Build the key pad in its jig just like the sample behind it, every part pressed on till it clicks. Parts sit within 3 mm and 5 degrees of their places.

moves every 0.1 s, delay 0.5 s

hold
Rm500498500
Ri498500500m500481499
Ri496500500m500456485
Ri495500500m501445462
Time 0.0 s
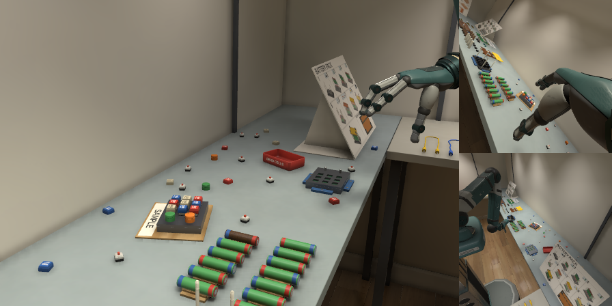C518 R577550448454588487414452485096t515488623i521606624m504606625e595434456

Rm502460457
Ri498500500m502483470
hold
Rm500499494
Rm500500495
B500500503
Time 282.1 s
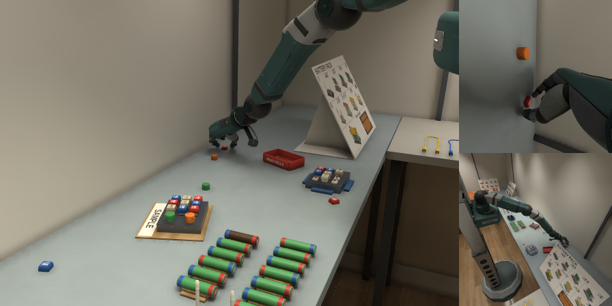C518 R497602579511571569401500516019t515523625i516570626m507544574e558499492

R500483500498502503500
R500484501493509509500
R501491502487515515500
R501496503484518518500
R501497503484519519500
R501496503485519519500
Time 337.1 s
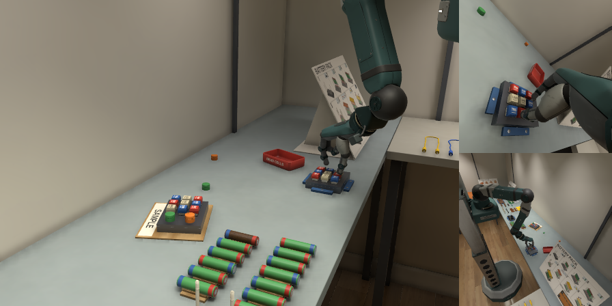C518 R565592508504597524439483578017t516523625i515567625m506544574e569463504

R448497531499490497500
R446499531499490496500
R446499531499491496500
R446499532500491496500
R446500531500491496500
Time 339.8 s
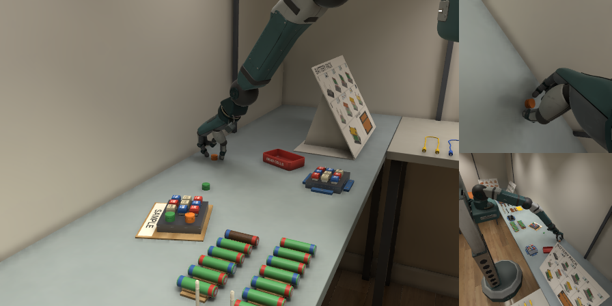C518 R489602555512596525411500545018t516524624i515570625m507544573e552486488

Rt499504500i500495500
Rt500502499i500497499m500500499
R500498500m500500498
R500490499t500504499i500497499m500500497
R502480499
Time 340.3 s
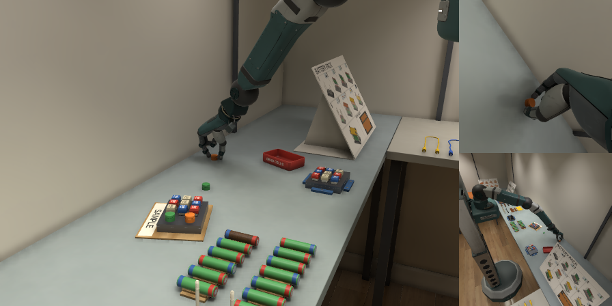C518 R489602555512596525411500545009t516530624i516563626m506544574e552486488

R514470494500501500500m500500498
R528465488500502500500
R544472481500503500500
R557482476499505500500
R562492474499506499500
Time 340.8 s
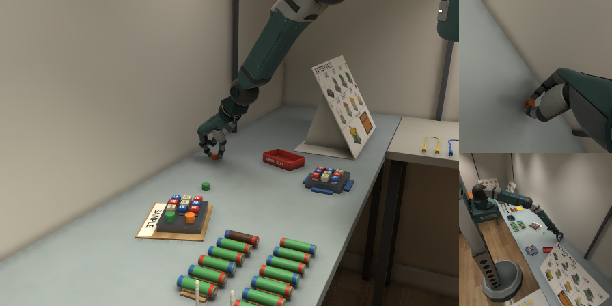C518 R490598555512596525411500545007t515531624i515562625m506544572e551480489

R564497474499506499500
R564500474500507499500
R564501474500507499500
R563501474499508499500
R561502475499509499500
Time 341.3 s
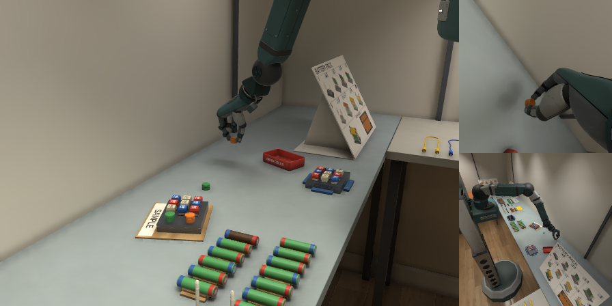C518 R510585545513596524414499551007t515531624i515562625m506544571e554453493

R555503478500508500500
R549506481500508500500
R538512486500506499500
R527517490500505499500
R515518495
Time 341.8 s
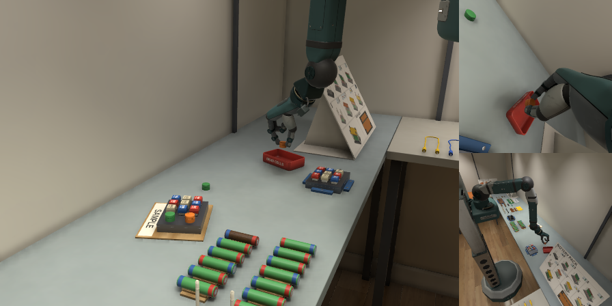C518 R543585530516596522421500561007t515531624i515562625m506544571e564446499

R506516499
R502509500
hold
hold
R500503499501499500500
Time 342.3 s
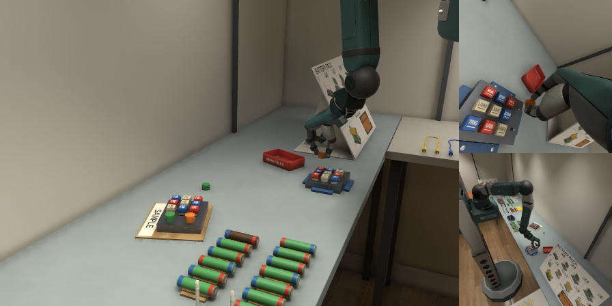C518 R563591522519596520429500570007t515531624i515562625m506544571e571453504

R500505499501498499500
R500506499
R499505500501500500500
hold
R500501500500500500500t501502500
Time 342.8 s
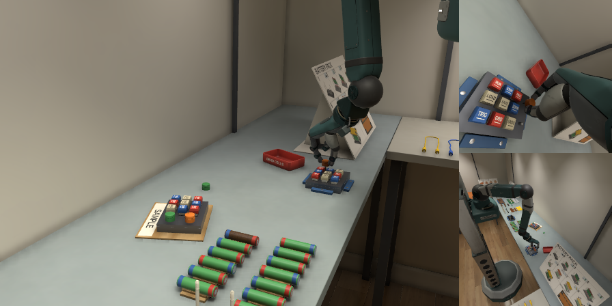C518 R564594522519596521429499570007t515531624i515562625m506544571e572456505

Rt500501500i500499500
Rt500499500i500501500
Rt500497500i500503500
Rt500495500i500505500
Rt500496500
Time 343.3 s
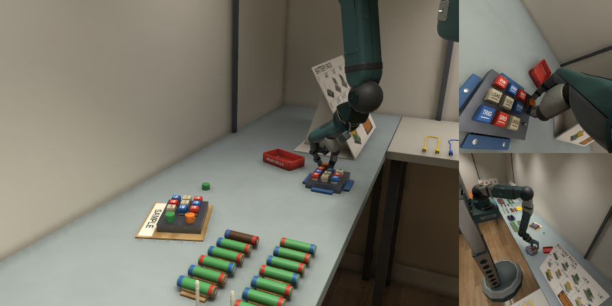C518 R564596521519596522428499569007t515531624i515562625m506544571e571458505

Rm500500502
hold
Rm500500502
Rm500500502
hold
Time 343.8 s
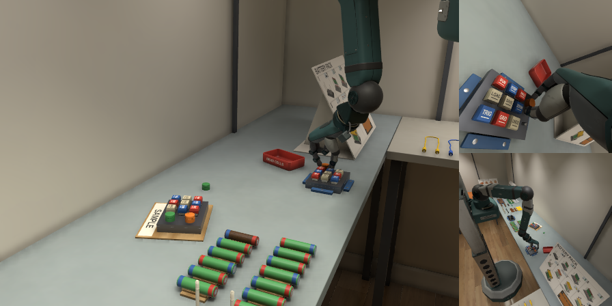C518 R564596521520596522428499569013t515527625i515566626m506544571e571458505

hold
R500498500
R500492500
R500487501501501501500
R498489504502506507500
R497493507503511512500t500502500i500498500
R496498509503512513500
R496501508502510511500t500501500
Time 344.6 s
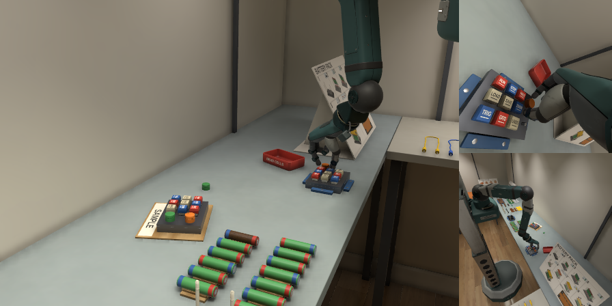C518 R564595521520596521428499569015t515526624i515568626m506544574e571457505

R498501505501505506500
R500500501501502502500
hold
R500501499500500500500
hold
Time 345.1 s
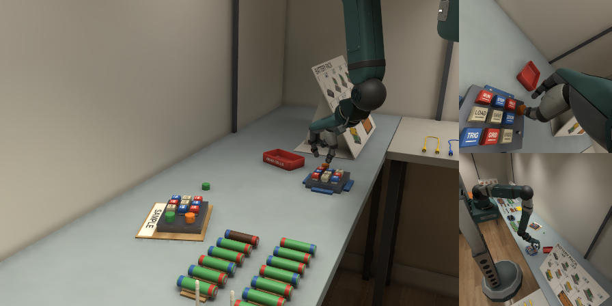C518 R562592525506597523441484580013t515527624i515567626m506544574e572458505

R500502500
R500504500
R500505500
R500507501
R499508501
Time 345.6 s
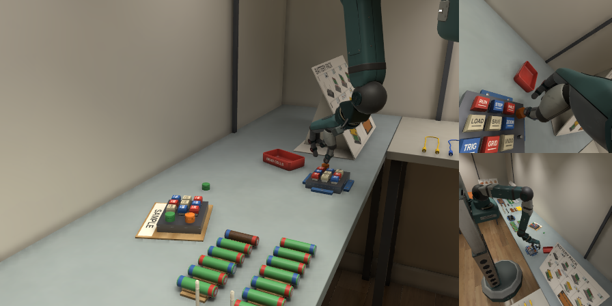C518 R562592525504597524443483580013t515527624i515566626m506544574e572459506

R499510501
Rt501497501
R499508503t501496502
R499502503t502494502
R499497503
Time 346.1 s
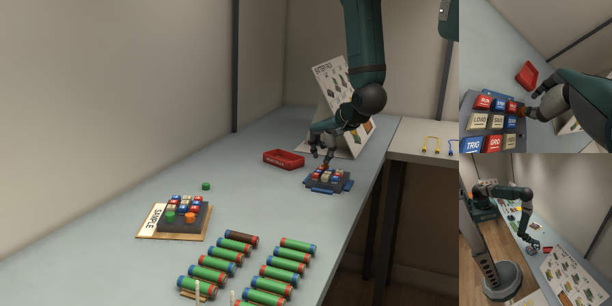C518 R562593525505597524443483580010t514530623i515566626m506544574e572459506

R499497501t501494502
Rt500497501
R500499499t500501500
Rt500503499
R499498500t499498499i499504500
R496491499500498500500i500505500
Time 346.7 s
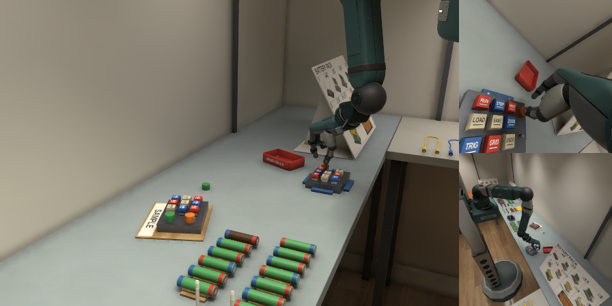C518 R562592526505597523443483580014t516526625i515566626m506544574e573458506

R491483497500497499500
R478483492499493498500
R464487487499488498500
R454493484500485497500
R449497482500484497500
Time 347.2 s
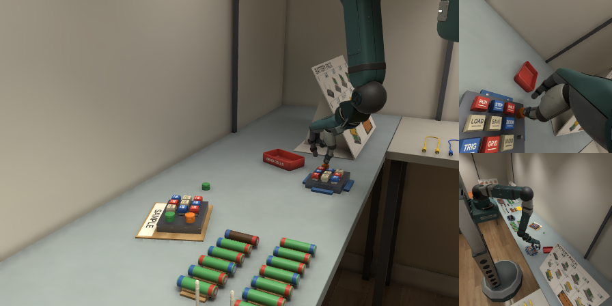C518 R561591525504597524443483580016t515525625i515568626m506544574e572457505

R448499481499484496500
R447500481499484496500
R446500481500484496500
R446500479500484496500
R446500479500485496500
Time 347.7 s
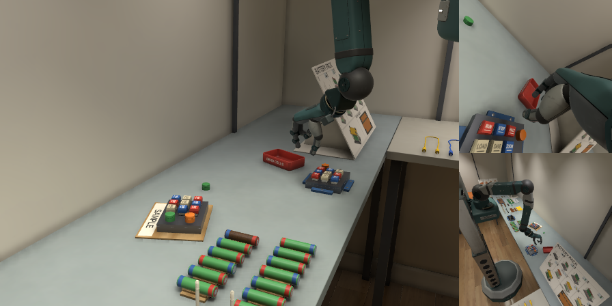C518 R542585519504597524426487565020t515523625i515571626m506544574e559449497

R446501479500486496500
R447504480500486497500
R448508480500487497500
R454515482500489497500
R463521485500492498500
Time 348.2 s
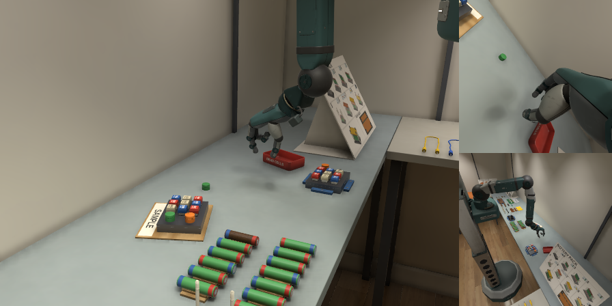C518 R514585509505597525409494541020t515522625i515571626m506544574e545447483

R477526490500495499500
R488527494501497500500
R496523497
R499516499
R500509499
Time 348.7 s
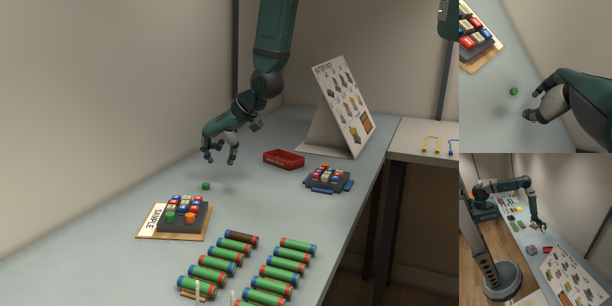C518 R491590501505596526402500521020t515522625i515571626m506544574e535455472

R500503499
R500500500500500500500
hold
R500500500t500501500i500499500
hold
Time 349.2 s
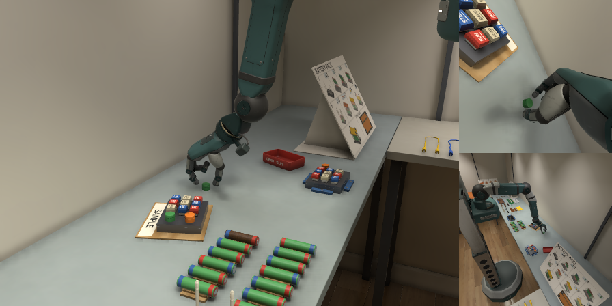C518 R486602499505596527402500517020t515522625i515571626m506544574e534466471

Rt500506500i500494500
hold
Rt500505500i500494500
Rt500505500i500494500
Rt500505500
Rt500501499i500497499
R500498500t500502499i500496499m500500499
R500490500t500504499i500495499m500500498
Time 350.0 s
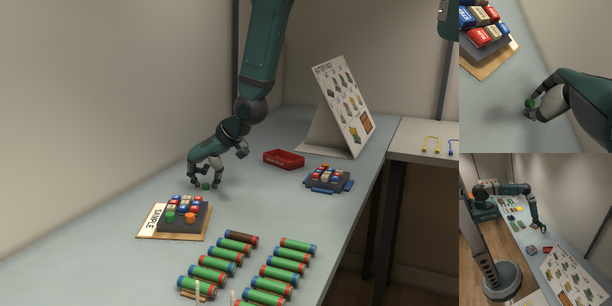C518 R486602499505596527402500517012t515528625i516566626m506544574e534466471

R502480501m500500497
R514470503500502500500
R528465506500504500500
R544471510500507500500
R556482514500509500500
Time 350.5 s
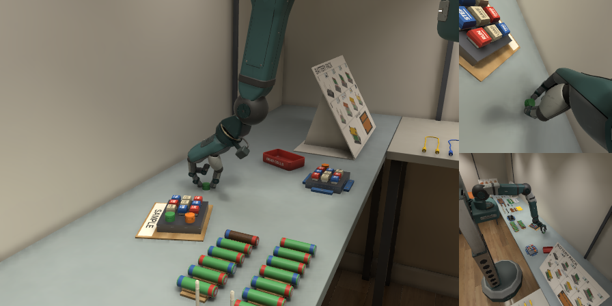C518 R486601499505596527402500517008t515530624i515562626m506544573e534464471

R563491515500511499500
R564497515499512499500
R563499516500513500500
R563500516500513500500
R562501516500514499500
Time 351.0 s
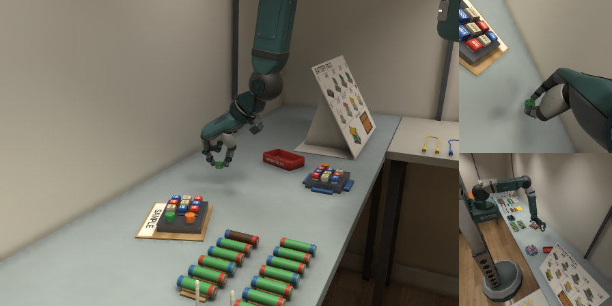C518 R500586502506596527403499525007t515530625i515561626m506544571e540447476

R562501515500514499500
R561501515500515499500
R558501515500515499500
R553503513500514500500
R547506512501513500500
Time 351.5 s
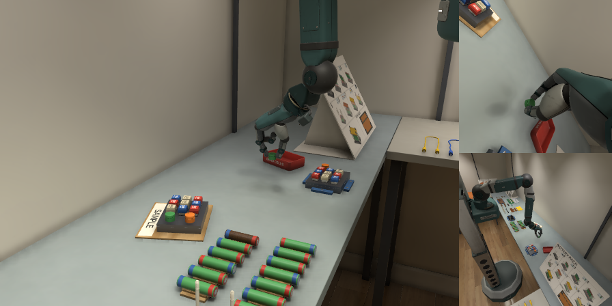C518 R533585509512596524411500546007t515530625i515561626m506544571e553445491

R537512510501510499500
R527518507500507499500
R515518504500504500500
R506515501500502500500
R502509500
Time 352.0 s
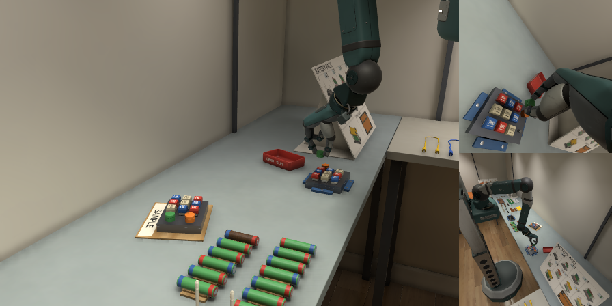C518 R563586515518596520427500568007t515530625i515561626m506544571e571448504

hold
hold
hold
R499500500501499500500
R499500500502499500500
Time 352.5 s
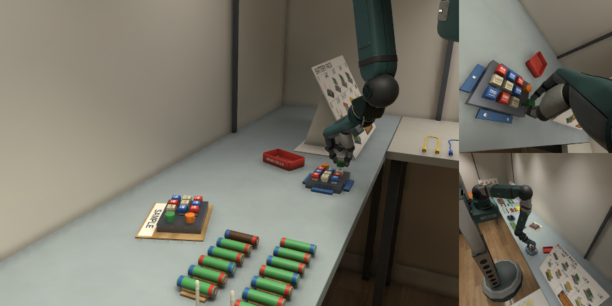C518 R573594517520596518434500575007t515530625i515561626m506544571e577456507

R500502501
R500504500
R500505500
R500505500
hold
